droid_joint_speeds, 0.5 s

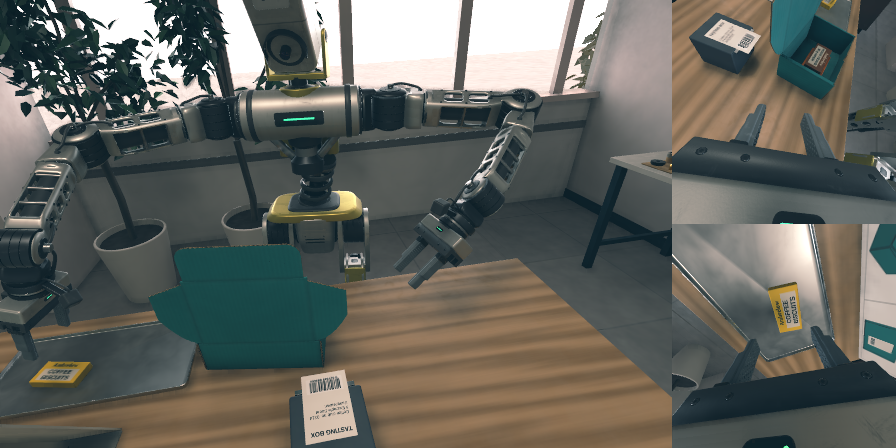R joints 88 60 -109 74 -99 75 -72, 480 -482 111, -1 -25 -97, 100 -2 -1, 72. L joints 83 83 -109 117 -53 33 -67, 384 224 159, 27 -72 -65, -94 -35 0, 50. Torso joints 467. Base. Camera 943 115 584, -88 -5 -48, -2 100 -6

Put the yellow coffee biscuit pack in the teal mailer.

[-0.02, -0.02, 0.00, -0.06, 0.01, -0.02, -0.04, 0.34, 0.00, 0.00, 0.00, 0.00, 0.00, 0.00, 0.00, 0.55, 0.000, 0.000, 0.000, 0.000]
